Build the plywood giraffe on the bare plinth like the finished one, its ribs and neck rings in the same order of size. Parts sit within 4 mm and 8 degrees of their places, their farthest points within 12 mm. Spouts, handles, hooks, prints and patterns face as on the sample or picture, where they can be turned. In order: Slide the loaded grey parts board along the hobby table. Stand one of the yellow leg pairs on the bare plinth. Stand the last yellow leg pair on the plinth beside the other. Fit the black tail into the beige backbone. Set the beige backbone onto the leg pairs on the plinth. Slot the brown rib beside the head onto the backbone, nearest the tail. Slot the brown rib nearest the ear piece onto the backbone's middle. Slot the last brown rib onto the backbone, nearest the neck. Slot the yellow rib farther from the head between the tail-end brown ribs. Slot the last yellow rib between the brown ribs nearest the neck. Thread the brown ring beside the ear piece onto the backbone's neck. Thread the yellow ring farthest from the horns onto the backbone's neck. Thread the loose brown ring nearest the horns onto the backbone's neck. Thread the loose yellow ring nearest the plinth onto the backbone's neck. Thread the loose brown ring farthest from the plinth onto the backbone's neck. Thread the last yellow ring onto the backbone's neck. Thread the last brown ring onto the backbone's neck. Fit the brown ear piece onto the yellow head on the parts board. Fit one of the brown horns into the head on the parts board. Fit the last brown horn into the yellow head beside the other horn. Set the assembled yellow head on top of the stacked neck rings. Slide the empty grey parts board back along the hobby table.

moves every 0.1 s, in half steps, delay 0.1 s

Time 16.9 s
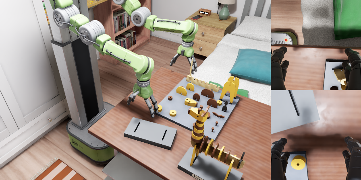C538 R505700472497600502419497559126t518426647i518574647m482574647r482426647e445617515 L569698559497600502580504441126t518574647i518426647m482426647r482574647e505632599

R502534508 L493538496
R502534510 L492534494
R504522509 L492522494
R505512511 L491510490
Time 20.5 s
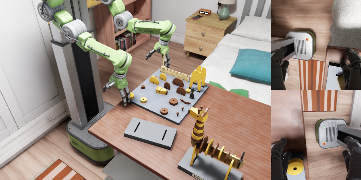C538 R470702499482597514422477558126t518426647i518574647m482574647r482430648e420624534 L532702584481597513579523443126t518574647i518426647m482426647r482569648e478643616

R497446497 L501448504r500505498
R496440501r500497499 L500440502
R498458500 L498458500
L498484500
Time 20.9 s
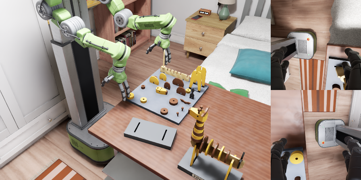C538 R469691499482597513421478558126t518426647i518574647m482574647r482427647e419620535 L532691584482597513579522442126t518574647i518426647m482426647r482573647e478640616

L498498500500500500500
hold
hold
hold
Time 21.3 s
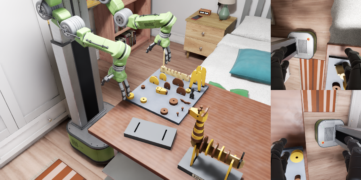C538 R470691499482597514421477557126t518426647i518574647m482574647r482426647e419619535 L532691584482597513579523442126t518574647i518426647m482426647r482574646e478639616

hold
R497496503 L497498503
R495494505 L495496505
R495494505 L495494505
hold
